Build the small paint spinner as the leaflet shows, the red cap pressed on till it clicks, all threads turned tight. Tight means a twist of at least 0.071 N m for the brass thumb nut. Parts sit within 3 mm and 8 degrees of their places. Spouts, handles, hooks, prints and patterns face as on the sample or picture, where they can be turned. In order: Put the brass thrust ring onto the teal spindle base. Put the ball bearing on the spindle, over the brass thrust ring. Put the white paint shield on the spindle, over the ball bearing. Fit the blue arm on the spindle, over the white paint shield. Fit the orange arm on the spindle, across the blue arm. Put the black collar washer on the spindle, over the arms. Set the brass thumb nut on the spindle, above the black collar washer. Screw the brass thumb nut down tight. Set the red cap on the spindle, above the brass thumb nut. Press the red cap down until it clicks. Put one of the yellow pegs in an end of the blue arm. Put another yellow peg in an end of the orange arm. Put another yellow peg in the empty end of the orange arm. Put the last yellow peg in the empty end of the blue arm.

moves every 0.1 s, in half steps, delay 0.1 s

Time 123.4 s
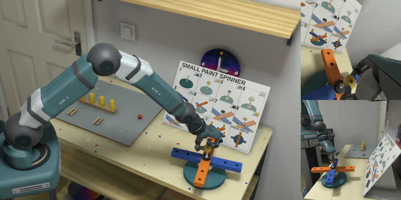C535 R560752527498600499597502525015t518525607i518567608m507545563e469641501

R500518500
R500520500
R500520500
R500520500
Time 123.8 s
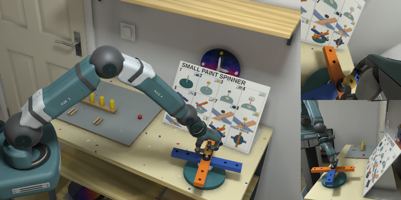C535 R560757527497600498597503526015t518525607i518567608m507545563e471643501

R500516500
R500508500
hold
hold
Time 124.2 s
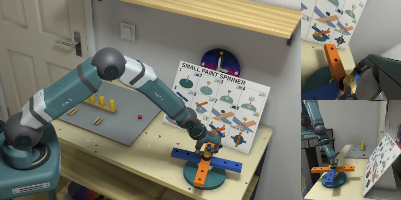C535 R560759527497600498597503526016t518525607i518567608m507545563e472644501

R498502499t500503499i500497500
Rt500500501i500499500
Rt500498500i500502500
Rt500495501i500504500
Rt499490501i499511499m500499503
R500500500t498486509i498523514m500499507
Rt498484515i498521518m500498507
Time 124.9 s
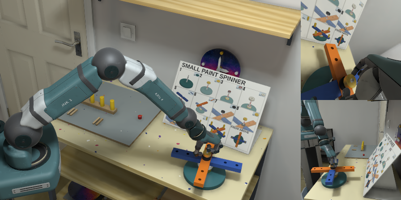C535 R560759527497600498597503526031t517516610i516580612m507544566e472644501

Rt499486514i499512513m500499507
Rt502492508m500500505
Rt501497503
Rt501499501m500501502
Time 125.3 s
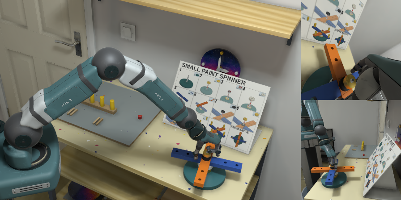C535 R560759527497600498597503526050t517502624i515592625m507543573e472644501

hold
R497494501t498500499
R494482501499500502500
R484472506497498508500
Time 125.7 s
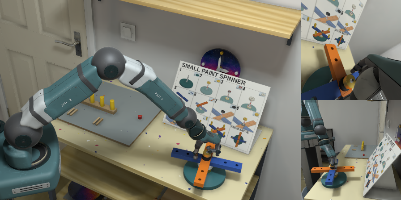C535 R559758527497600498596504526051t516502624i515592625m507544574e471643501

R469466516497498517500
R462472519497498519500
R469478516498498515500
R480490509498498511500
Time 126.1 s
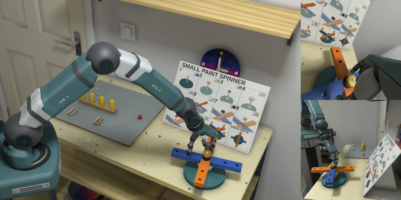C535 R552752530486599496595515527051t515502624i515592625m507544574e468639502

R493498503
R501508498
R503514495500502500500
R505512489
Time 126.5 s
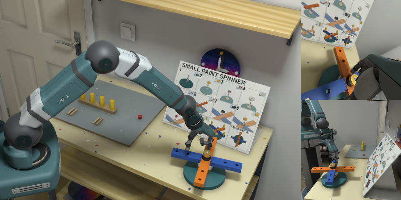C535 R551753530483599495595517527051t515502624i515592625m507544574e468640502

R506504480500504500500
R504500472500506500500
R502502466500506500500
R494502465500506500500t500500501i499495501
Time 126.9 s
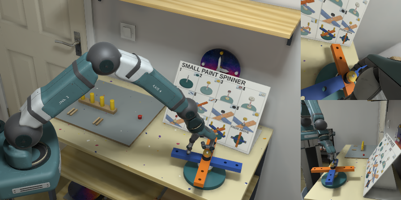C535 R553753526484599496596517524054t515502624i516598624m507544574e469640501

R483502468i499492501
R471500479499502502500i499490502
R465500492i501489502
R467502508499498502500i502490502
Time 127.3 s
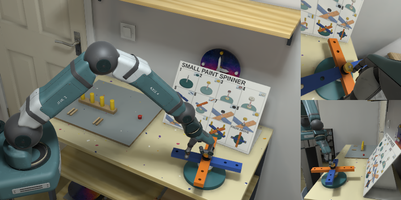C535 R548753521483599496596517522051t515502625i513592625m507544574e466637498

R474502522500494500500i503494501
R486502529500494500500i503498500
R500500533500494500500i502501500
R514500530i501504500
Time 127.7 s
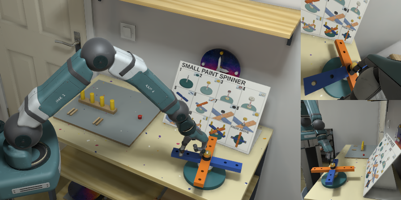C535 R545754526483599496595517525047t515502625i516584626m507544574e465636501

R525500520500496500500i500505500
R531500508500500500500i500508499
R533500493i499510499
R528502478500506500500i498510498
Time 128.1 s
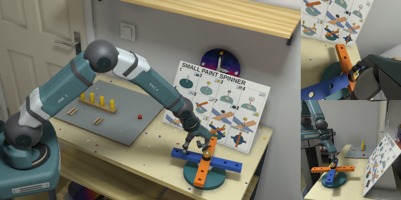C535 R550754529484599495595517527050t515502625i519590626m507544574e468639502

R517502466500508500500i496505499
R501502461i497500500
R484500466500506500500i497496500
R473500478i498493501
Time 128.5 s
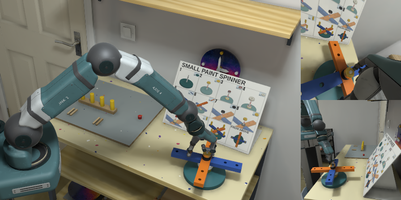C535 R552754523484599496596517523055t515502625i514600624m507544574e468639499

R466502490i499491501
R466502505499498502500i502490502
R471500520499494502500i504490502
R485500531500492500500
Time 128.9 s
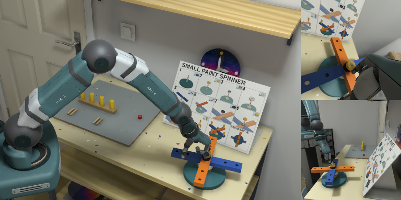C535 R545754522483598496596517523049t515502625i513588625m507544574e466636499

R499500535500492500500i503500500
R512500529i502503500
R525502520i501505500
R532502509i500508500
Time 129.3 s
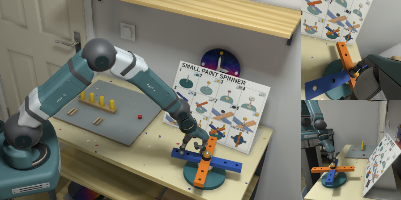C535 R547754528483598495595517526046t515502625i517583626m507544574e466638502

R534502495500502500500i499511499
R527502479500504500500i498510499
R516502463500508500500i498507499
R501502461i498501500
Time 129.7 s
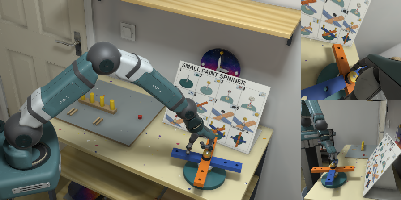C535 R553754526484599496595517525054t515502625i517598625m507544574e469640501

R485502467500506500500i497497500
R473502476i497494501
R465502488i499491501
R469502497i501489502
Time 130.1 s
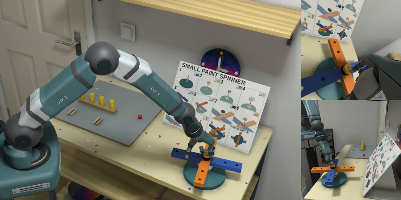C535 R549754521484599497596517522054t515502625i512598624m507544574e467637499

R482500503499498502500i503491502
Ri503494501
Ri503498500
hold
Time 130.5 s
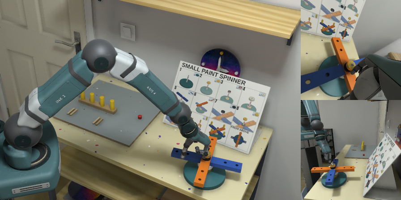C535 R546754521483599496596517522048t515502625i514587626m507544574e466636499

Ri502502500
Ri502503500
Ri501504500
Ri501505500
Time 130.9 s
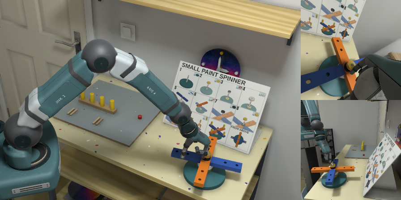C535 R546754521483598496596517522048t515502625i516587626m507544574e466636499

R494502510500498500500i501506500
R488504519500496500500i501507500
R492504528500494500500
R501502532500494500500i500507499
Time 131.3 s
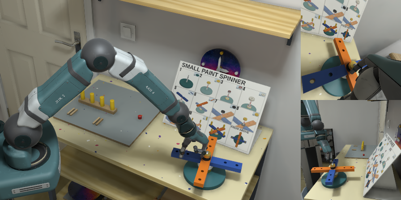C535 R544754524484599496595517525049t515502625i516589626m507544574e465636500

R515502528i500508499
R526502523500498500500i499509498
R531502510i498511498
R534502498500502500500i498509498
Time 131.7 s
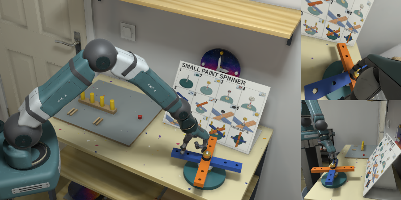C535 R548755529484599495595517527052t515502625i517594625m507544574e467639502

R532500494i497505499
R527498498i497501500
R516500501i499496501
R506500502i500494501
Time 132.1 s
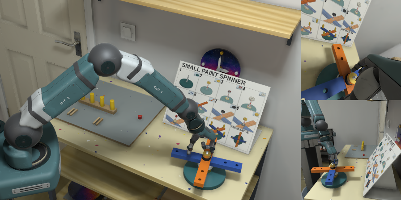C535 R554755529483599495595517526054t515502625i514597625m507544574e470642502

hold
Ri501497500
R500498500t500501500i500497500
R505488503t500505496i500490489
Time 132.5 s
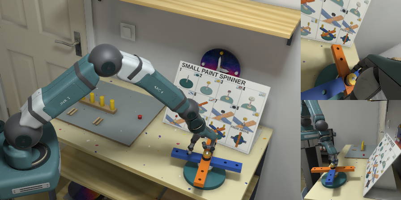C535 R554754529484599496595517526051t515502625i515592625m507544574e470642502

R509476508500498500500t500509488i500487483
R511476505496492495500t501512483i501491487
R510486499494482487500t501509485i500507507
R509498494492478483500t500504497i500505509
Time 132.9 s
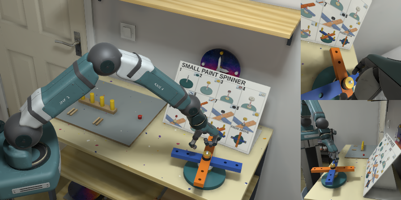C535 R556751529488599493594514531032t516515609i515581614m507544574e469640502

R509506494489476479500t499500503i501494494m500500499
R511508493489476479500t500502498i501491487m499500500
R510510495488476478500t500502496i501492490
R509522494490480482500t500501496i500499497m500500501
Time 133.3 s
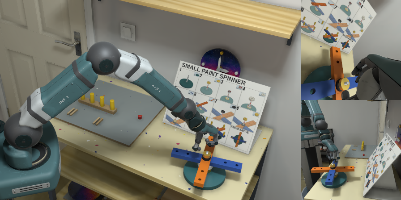C535 R559752528505599484588503547027t516518608i516576608m506544574e468640502

R505536496491486487500t500503499i500498500
R504540498495492492500t500502499i500498499
R501534498t500501500i500498500
R498520499t500501500
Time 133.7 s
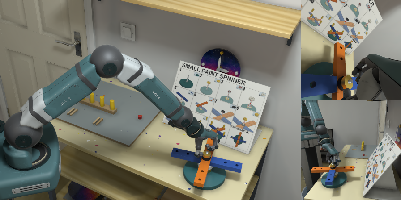C535 R560759527512597481585500553024t516520606i517573607m506544574e471644503

R500508500
Ri500498500
Ri500501500
Rt501502500i501496500
Rt501505500i501495500
hold
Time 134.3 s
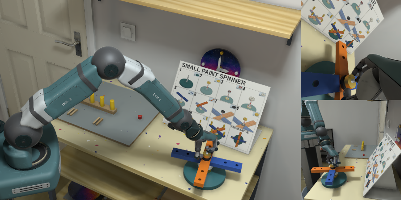C535 R560760527512597481585499553021t516521607i517571608m506544574e472644503

Rt501504500i499500500
hold
Rt500501500i500501500
Rt500499499i501496499
Rt500501499i501493498m500500497
Rt500504498i501492497
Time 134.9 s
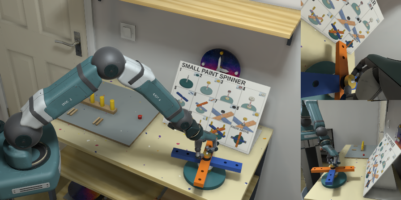C535 R560760527512597481585500553016t517525606i517569608m506544574e472644503

Rm500500497
Rt500506498i501492497m500500497
R499498497505508503500m500500497
R499498497510516506500m500500497
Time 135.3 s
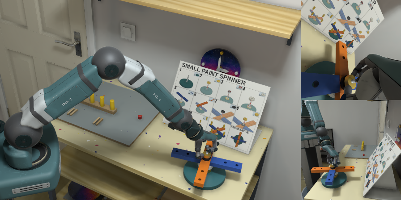C535 R560760527511598482586500551015t517526606i517568608m506544569e472644503

R499500497516524508500m500500497
R499500497520530510500m500500497
R499500497522534509500
R499500497523534508500m500500497
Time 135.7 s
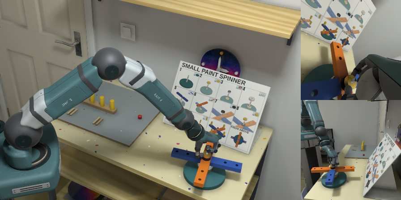C535 R560760528502600494594500533015t516526606i517568608m506544566e472645502

R498500496523534505500t502505499i501493498
R499500494523534505500t502505498i501492497m500501498
R499500494521530504500
R498500496519526503500m500501499
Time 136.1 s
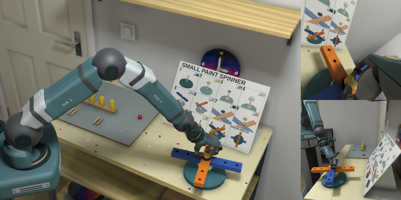C535 R559760528499599510599500511015t516526606i517568608m506545563e472644501

R499500497513516501500
hold
hold
R499500497507508500500
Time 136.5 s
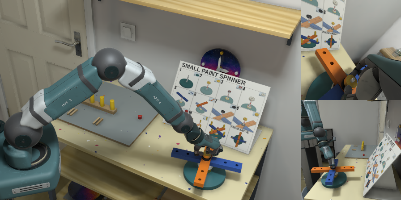C535 R559760528499599515600500503015t516526606i517568608m506545563e472644501

R498500496514518500500
R498500496520524498500
R498500496523528498500
R498500496525530497500
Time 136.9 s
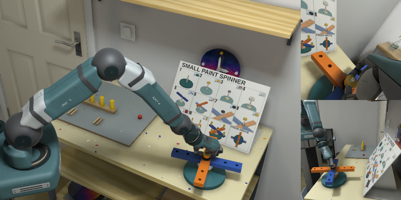C535 R560760528503596527599500488015t515526606i517568608m506545563e472644500

R496500495527530495500
R496502495526528493500
R497502493526526493500
R497502493523524493500
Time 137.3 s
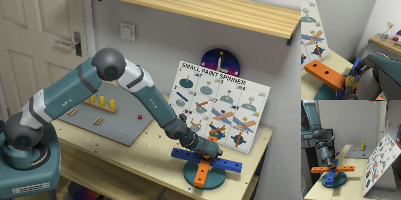C535 R560760529514589543595500469015t514527606i517568608m506545563e472644500

R497502493520520494500
R497502493512512496500
hold
hold
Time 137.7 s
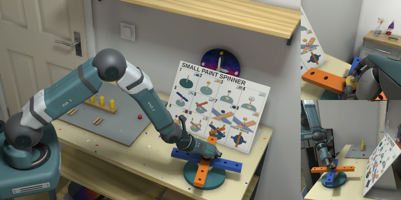C535 R560760530521584550592500462015t516527605i517568608m506545563e473645500

R498498499500500500500
Rt503504499
hold
hold
R498498499
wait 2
R498500499
hold
Rt501502500i501496499
Rt500499500i500501500
Rt500497500i500503500
